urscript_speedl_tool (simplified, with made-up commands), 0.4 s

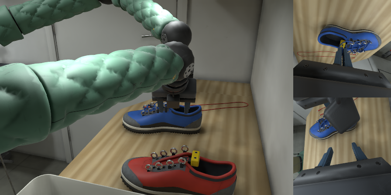R 75 314 671, 8 82 57, 99 0 -14, 60. L 92 323 808, 3 97 26, -99 0 14, 4. Base. Camera 467, 0 38 92, 100 1 0

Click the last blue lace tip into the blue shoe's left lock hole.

right: speedl(in_tool([0.000, 0.000, 0.000, 0.00, 0.00, 0.00]), a=5)
right: rq_move(115)
left: speedl(in_tool([0.005, -0.003, 0.020, -0.09, -0.03, 0.00]), a=5)
left: rq_move(255)
set_base([0.000, 0.000, 0.000])
